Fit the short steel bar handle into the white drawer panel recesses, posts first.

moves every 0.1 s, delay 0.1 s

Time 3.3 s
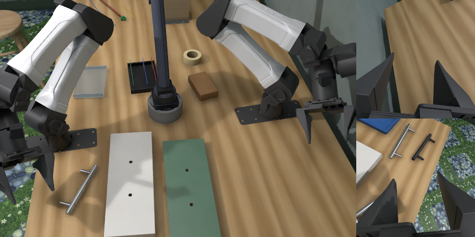C546 R427657352537553424422472443075 L584658382500559419413539529075

hold
R501501501501498502500
R503502502502494505495
R505504503504489510500
R507505504504482515495
R510506507505475521500
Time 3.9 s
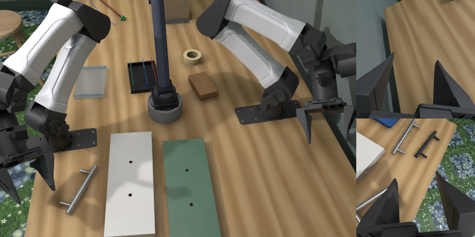C546 R428658353539558429429470436065 L584658382500559419413539529075

R512508509506470525495
R513510511507467528500
R513512511508465529495
R513512511508464529500
R513511511508464530495
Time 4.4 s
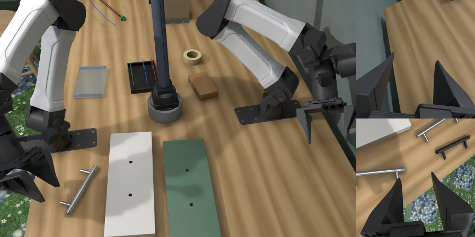C546 R433663357539579454477459411055 L584658382500559419413539529075

R512510511508465530500
R512510511508464530495
R511511510508464530500
R511510510508464529495
R511509509508465529500
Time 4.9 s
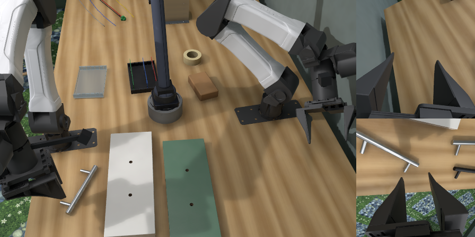C546 R439668361517596480540474412040 L584658382500559419413539529075

R511509509508464529495
R511509509508464529500
R511508509508464530495
R510507507507466528500
R509506505506469525500
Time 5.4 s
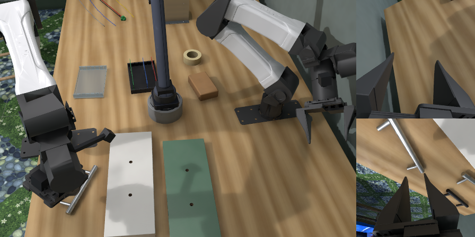C546 R443673365481598492581511443030 L584658382500559419413539529075

R508505504505475520500
R506503502504482515500
R504501501503488510500
hold
hold
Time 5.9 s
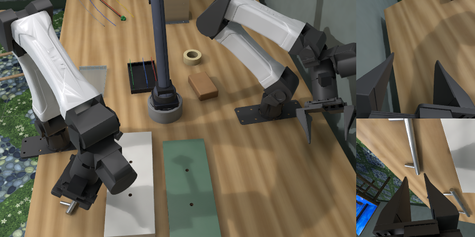C546 R446675366461592490589534469030 L584658382500559419413539529075

hold
R499506499500502498500
R496513500500504495497
R495521502501506494500
R492524504501506494495
R492523503501504497500
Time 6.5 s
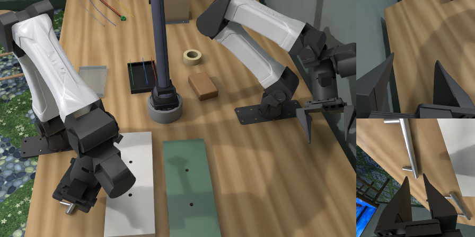C546 R445679366464593491589531467027 L585658382500559419413539529075

R491520502501502499495
R493516501
R495513502501500500497
R497511503
hold
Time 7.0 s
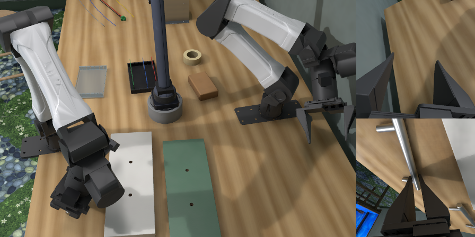C546 R442685367466594492589529464014 L584658382500559419413539529075

R499507501501501500500
R499507502501501500486
hold
hold
hold
hold
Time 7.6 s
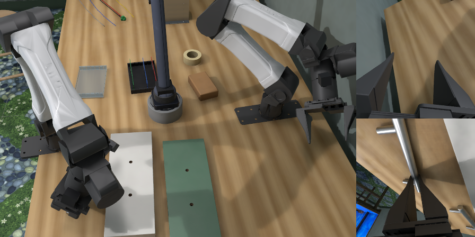C546 R442686367466594492589529464011 L584658382500559419413539529075

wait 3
R501498501501500498500
R502490501500500496500
R504482501500500492500
R507476500499499488500
R513471499497498483500
R519469499495496478500
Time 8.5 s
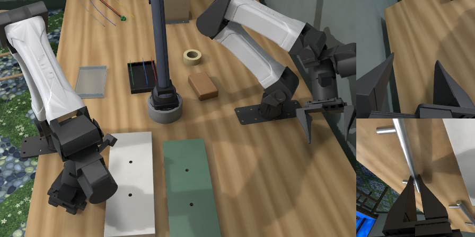C546 R443682368474596493591522464011 L584658382500559419413539529075

R525471500494494473500
R529474502494491469500
R531478504493490466500
R532481507493489465500
R532485507493490465500
